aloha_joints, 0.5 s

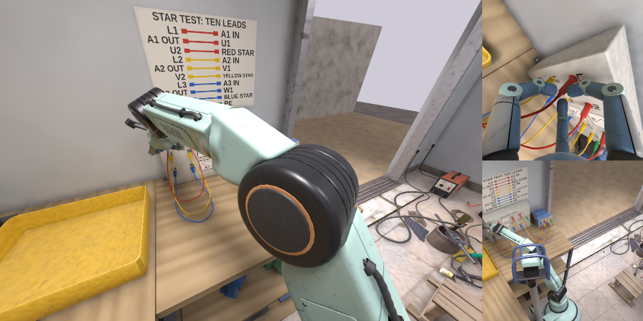R joints -25 17 60 -30 47 94, 700 201 1054, 75 0 -67, 34 -87 37, 18, tips 0 -18 133, 14 8 132, -16 9 133. Torso joints 40. Base. Head -24 30. Camera 100 173 1307, 79 -35 -51, -41 -91 0
[-0.434, 0.305, 1.041, -0.526, 0.825, 1.634, 0.13, 0.000, -0.018, 0.133, 0.014, 0.008, 0.132, -0.016, 0.009, 0.133, 0.040, 0.000, 0.000, 0.000, -0.420, 0.532]

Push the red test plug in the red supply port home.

[-0.434, 0.306, 1.038, -0.520, 0.831, 1.627, 0.06, 0.000, -0.012, 0.133, 0.011, 0.007, 0.133, -0.011, 0.007, 0.133, 0.040, 0.000, 0.000, 0.000, -0.419, 0.532]
